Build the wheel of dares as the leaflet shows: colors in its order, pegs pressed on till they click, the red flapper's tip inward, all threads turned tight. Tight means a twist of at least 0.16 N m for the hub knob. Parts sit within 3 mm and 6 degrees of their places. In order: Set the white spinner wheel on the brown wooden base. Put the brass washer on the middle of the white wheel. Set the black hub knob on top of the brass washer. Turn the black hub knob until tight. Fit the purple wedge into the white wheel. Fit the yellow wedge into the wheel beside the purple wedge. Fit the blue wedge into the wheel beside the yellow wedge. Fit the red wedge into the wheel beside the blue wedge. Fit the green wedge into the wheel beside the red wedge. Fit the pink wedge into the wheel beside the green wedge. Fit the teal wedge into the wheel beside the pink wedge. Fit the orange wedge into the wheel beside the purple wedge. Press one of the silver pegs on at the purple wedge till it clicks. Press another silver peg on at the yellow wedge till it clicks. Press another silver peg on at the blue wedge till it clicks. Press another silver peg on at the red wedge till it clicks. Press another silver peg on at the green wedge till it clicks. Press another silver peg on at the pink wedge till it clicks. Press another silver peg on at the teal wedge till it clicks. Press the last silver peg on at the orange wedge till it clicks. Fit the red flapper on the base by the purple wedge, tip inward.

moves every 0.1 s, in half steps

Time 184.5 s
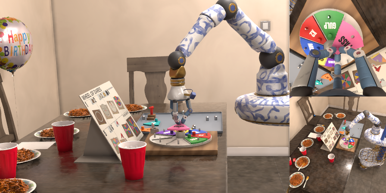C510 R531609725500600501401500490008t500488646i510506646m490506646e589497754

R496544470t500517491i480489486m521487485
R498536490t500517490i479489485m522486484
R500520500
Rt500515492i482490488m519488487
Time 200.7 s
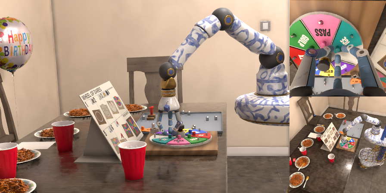C510 R521619726499600500422499563023t500480646i517510647m483510647e583507747

R488444532500490500500
R477448564500470500500
R469458587500446500500
R466470597501428498500
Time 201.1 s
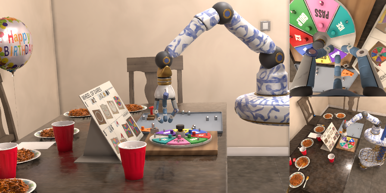C510 R517609738498600500411499545023t500480646i517510647m483510647e584501756

R465482594501418498500
R468492589502414501500
R470498583502414501500
R472500580500414500500
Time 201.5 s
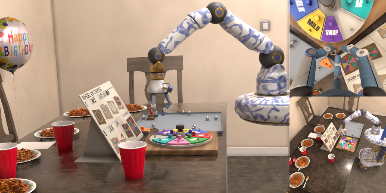C510 R510606758499600500401499484023t500480646i517510647m483510647e579501771

R470500579500414500500
R470500579502414501500
R471500577502414501500
R472500580500414500500
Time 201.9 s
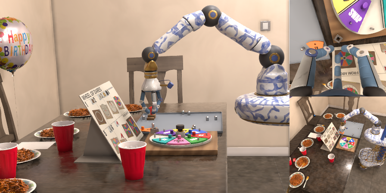C510 R504606775499600500430500428023t500480646i517510647m483510647e576504784

R469502587500414500500
R467504595502414501500
R466518592502424501500
R468540589500438500500
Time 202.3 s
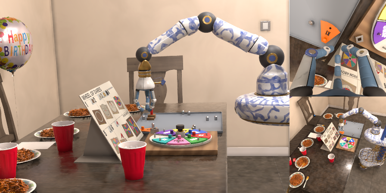C510 R498608794500600500484500401023t500480646i517510647m483510647e572512797

R474560572500460500500
R484568545502482501500
R491562520
R497550505501500503500
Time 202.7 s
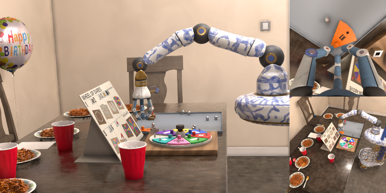C510 R494620805501600500503500400023t500480646i517510647m483510647e568524803

R500532500
R500514500
hold
hold
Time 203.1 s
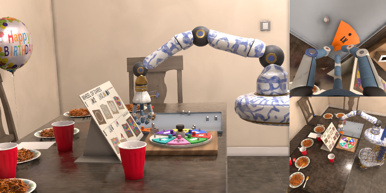C510 R494626805500600500503500400023t500480646i517510647m483510647e567526803

hold
R499510502t500501500m501500500
R498520504
R499524502
R500518500
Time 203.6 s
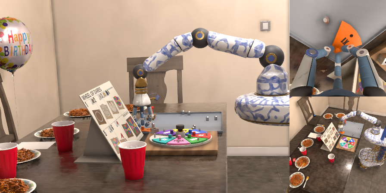C510 R494629806500600500503500400022t500481646i517510647m484510647e566529803

R500514500
R500510500
hold
R500500500
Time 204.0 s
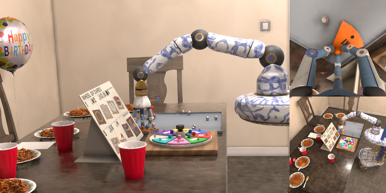C510 R494631806500600500503500400022t500481646i517510647m484510647e566530803

Rt500502501i498499500m503498500
Rt500504501i496497500m505497500
Rt500505500i496497500
Rt500506500i496497500m505497500
Rt500505500i495498500
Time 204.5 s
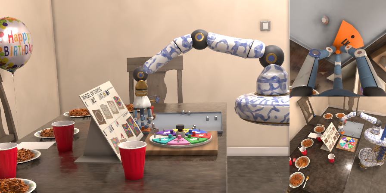C510 R494631806500600500503500400012t500486647i513507647m488507647e566530803

Rt500503498i496498498m504497497
Rt500508495i489494493m512493492
Rt500511493i486492491m515491490
Rt500512493i486492491m515491490
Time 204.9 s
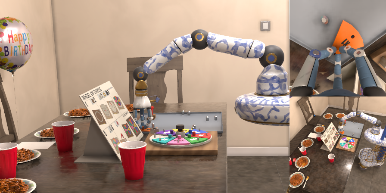C510 R494631806500600500503500400008t500488646i511506646m490506646e566530803

Ri485492491m516491490
Rt500512494m516490490
hold
hold
R500494500
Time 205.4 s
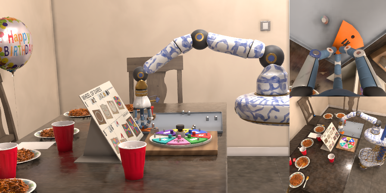C510 R494631806500600500503500400008t500488646i511506646m490506646e566530803

R500488500
R500484500
R500478500
R500458500
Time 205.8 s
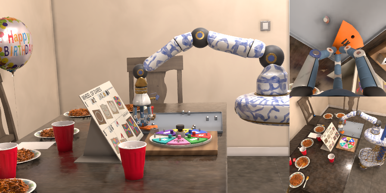C510 R494627806500600500503500400008t500488646i511506646m490506646e567528803

R503436497
R508418482499504497500
R515414463499512497500t500513493i484491489m517490489
R522434442500542500500
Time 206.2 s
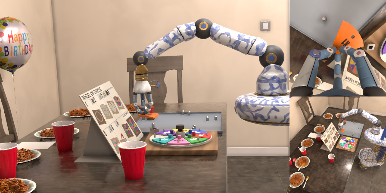C510 R496610800500600500495500400008t500488646i511506646m490506646e570518801

R528462429500572500500t500515492i482490488m519489487
R528480429499588497500t500517491i480489486m521487485
R525488437499590497500t500517490i479488485m522487484
R522494442498590499500
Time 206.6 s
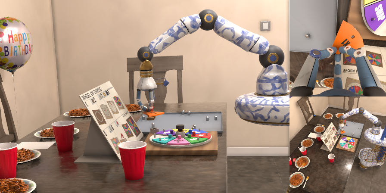C510 R501606786499600500436500423007t500488646i511506645m490506646e574508791

R521498444500590500500
R520500447501590498500
R521500450499590497500
R520498452498590499500
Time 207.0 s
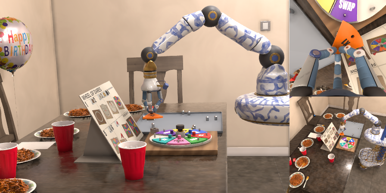C510 R505607776500600500404500471007t500489645i511505645m490506646e576504781

R521498450500590500500
R519500449500590500500
R519500449498590499500
R519500449498590499500
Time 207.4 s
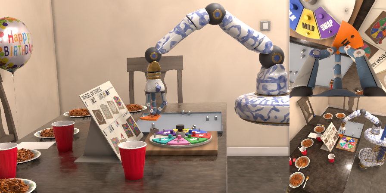C510 R509606764500600500410500544007t500489645i511505645m490506646e579502770

R522500446501590498500
R524500443501590498500i478490485
R524500438500590500500
R527504431500590500500
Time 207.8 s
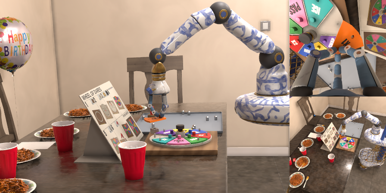C510 R514607751500600500457500590007t500489645i511505645m490506646e583501759

R530510426500582500500
R528524429500554500500
R522538442500524500500
R513542466
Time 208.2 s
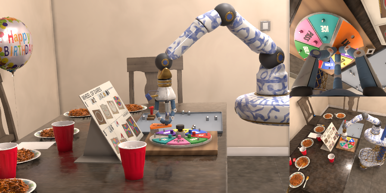C510 R519613737500600500490500599007t500489645i511505645m490506646e586503749

R505538489t500511494i484493491m516490490
R501524498i484494491
hold
hold
hold
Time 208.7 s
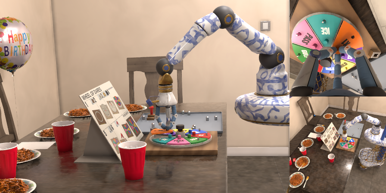C510 R519617736500600500489500599008t500489646i511506646m489506646e584506747

R499500502505498504500
R499504502507496508500
R500506500
R499508502
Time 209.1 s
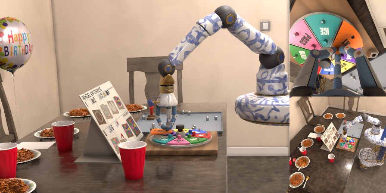C510 R519618736497600503488497599008t500489646i511506646m489506646e585506746

R499510502
R500512500
R500514500
R497512501
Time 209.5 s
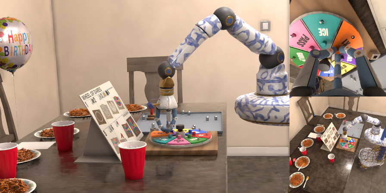C510 R519621737497600503488496599008t500489646i511506646m489506646e584507745

R497512501
R500512500
R500510500
R502506501
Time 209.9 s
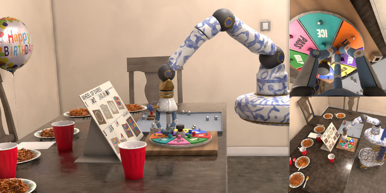C510 R519623737497600503488496599008t500489646i511506646m489506646e583509745

Rm517491489
Rt500513493i482492489m520490488
Rt500515492i479491487m522489486
Rt500516491i477490485m523487484
Rt500513493i482492489m518490488
Rt500504498i494497497m506496497
Rt500499500i501500500m499500500
R500502500t500498500i501501500m499501500
Rt500498500i501501500m499501500
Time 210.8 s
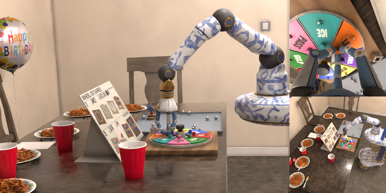C510 R519623737496600503488496599011t500487646i513507646m488507646e583509745

Rt500498500i502501500m498501500
Rt500496500i503502500m497502500
Rt500497500
Rm497502500
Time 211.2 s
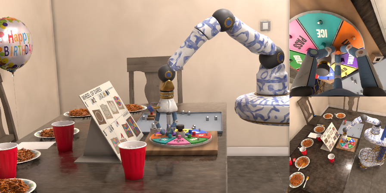C510 R519624737497600503488496599018t500483646i515508646m485509646e583509745

Rt500498500
Ri501501500
hold
Rt500499501i501501501
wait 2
R500494500
R500488500
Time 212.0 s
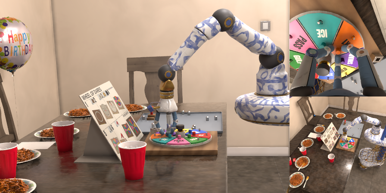C510 R519623737496600503488496599022t500481647i517510647m483510646e584508745

R502484501
R502480501t500498500i502501500m498501500
R504464506
R509448515500498500500
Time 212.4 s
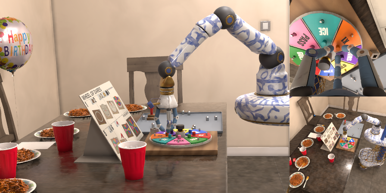C510 R519618737496600503488497599025t500479647i518510647m482510646e585505746

R525446540501488498500
R543452568501474498500
R555464587501456498500
R560474598502442496500
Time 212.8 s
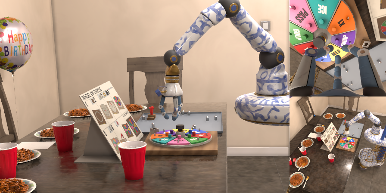C510 R527608750496600502470496595027t500479647i519511647m482511646e592493755

R563486602501430494500
R563496602501426494500
R564504604500426496500
R561512601500428496500
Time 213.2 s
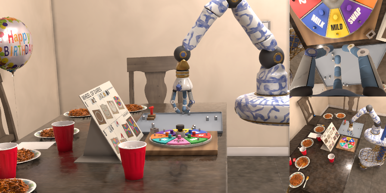C510 R541607771498600501426498567027t500479647i519511647m482511646e598484771

R553536586500438496500
R542560568499450497500
R530566549499468497500
R524558538501484498500
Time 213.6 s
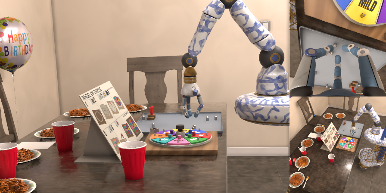C510 R551617786500600500406500535027t500479647i519511647m482511646e595485782

R516548523
R508538512500498500500
R502520505
R501506503
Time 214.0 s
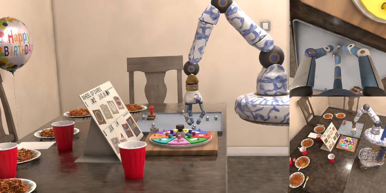C510 R553625789500600500405500532027t500479647i519511647m482511646e589489784

hold
hold
R496508500t500501500i499499500
R493518501t500504498i494497497m504498498
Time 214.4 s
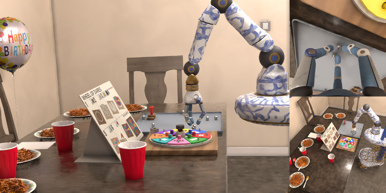C510 R553626789500600500405500533026t500479647i519511647m482511646e589490784

R496522500t500501500i498499500m501499500
R500518500
R500516500
R500516500
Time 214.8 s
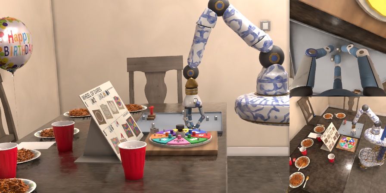C510 R552630790500600500405500533023t500480647i517510647m483510646e586493785

R500512500
R500508500
hold
hold
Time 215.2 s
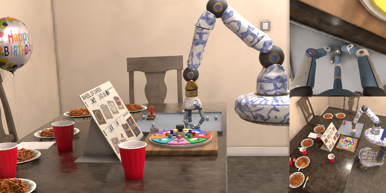C510 R552632790500600500405500533024t500480647i517510647m483510646e584494785

Rt500503500i497498500m502499500
Rt500505500i495497500m504498500
Rt500505500i495497500m504498500
Rt500505500i495497500m504498500
Rt500504500m504498500
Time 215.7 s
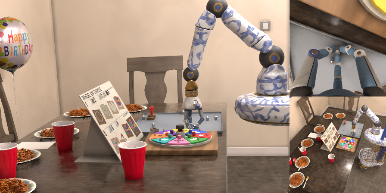C510 R552632790500600500405500533014t500485647i512507647m486508647e584494785

Rt500503498i495497497m504498498
Rt500508495i488493492m510494494
Rt500512493i484491489m514492491
hold
